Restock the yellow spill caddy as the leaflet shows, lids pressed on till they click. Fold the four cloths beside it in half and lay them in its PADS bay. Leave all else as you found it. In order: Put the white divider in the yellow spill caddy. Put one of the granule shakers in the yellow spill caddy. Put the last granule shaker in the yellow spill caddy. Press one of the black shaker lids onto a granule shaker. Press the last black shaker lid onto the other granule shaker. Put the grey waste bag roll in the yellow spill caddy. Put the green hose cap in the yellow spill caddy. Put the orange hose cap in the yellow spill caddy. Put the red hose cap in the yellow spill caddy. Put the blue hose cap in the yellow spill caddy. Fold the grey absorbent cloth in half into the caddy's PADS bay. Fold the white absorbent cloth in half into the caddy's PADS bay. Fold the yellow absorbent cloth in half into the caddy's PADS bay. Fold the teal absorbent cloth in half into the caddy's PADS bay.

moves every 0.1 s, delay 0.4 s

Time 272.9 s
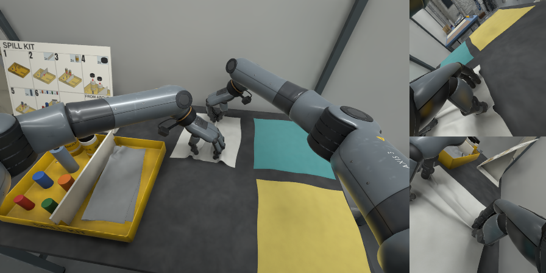C545 R511627397500600500401500517000t517538622i524551624m506547624r487548621e564564314 L501626353500600501401500517048t517485624i526421625m506422624r485421621e416558301 E495546

Lm500499500
Lm500499501
hold
hold
Li500499500
hold
hold
hold
hold
Lm500499500
hold
hold
Li500500499
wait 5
Li500501501
hold
Lt500499500
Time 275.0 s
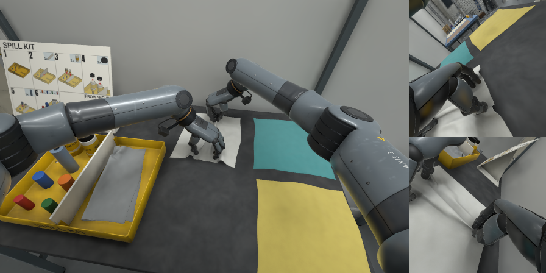C545 R511627397500600500401500517000t517538622i524551624m506547624r487548621e564564314 L501626353500600501401500517048t517485624i527420624m506421624r485421621e416558301 E495546

hold
hold
hold
hold
hold
L500504500i500501500
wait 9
Lt500499499
L500505501
hold
hold
L500504500
hold
Lt500500501i500500499
hold
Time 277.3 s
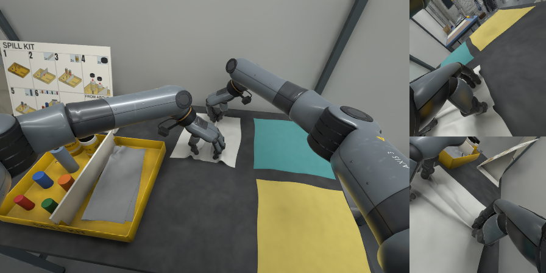C545 R511627397500600500401500517000t517538622i524551624m506547624r487548621e564564314 L501627353501600500401501517047t517485623i526421625m506421624r485421621e416558301 E495546

Lt500501501
L499505501
Li500500501
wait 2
L500501501t500502500i500499500
Lt500503500
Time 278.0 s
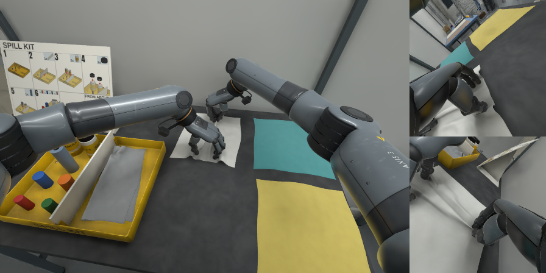C545 R511627397500600500401500517000t517538622i524551624m506547624r487548621e564564314 L501626353500600501401500517047t517484624i526421624m506421624r485421621e416558301 E495546

L500501501i500499500
L500499501t500501500
L500498501
L500497501
hold
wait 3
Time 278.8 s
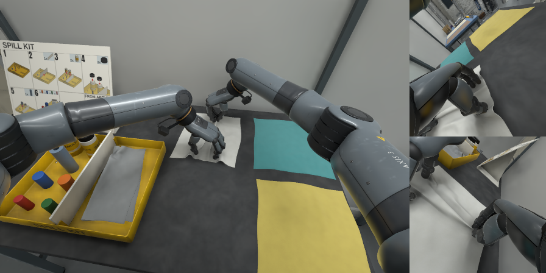C545 R511627396500600500401500517000t517538622i524551624m506547624r487548621e564564314 L501626353500600500401500517049t517486624i526421625m506421625r485421621e416558300 E495546

Lt500499500
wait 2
L500503501
L500506501
L500506502
L500504502
L500505501
L500504501
